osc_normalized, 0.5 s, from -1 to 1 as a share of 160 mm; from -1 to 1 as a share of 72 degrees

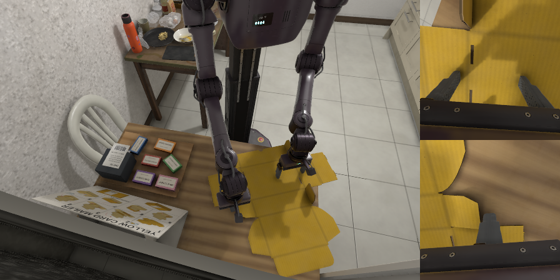R 560 -214 39, 7 1 -100, 3 -100 0, 0. L 455 63 16, 10 0 -99, 2 -100 0, 100. Base. Camera 804 -309 906, -55 6 -83, 18 98 -5

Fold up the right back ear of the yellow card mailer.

[0.002, 0.012, -0.073, 0.000, 0.007, 0.000, 1.00, 0.000, 0.000, 0.000, 0.000, 0.000, 0.000, -0.82, 0.000, 0.000, 0.000]
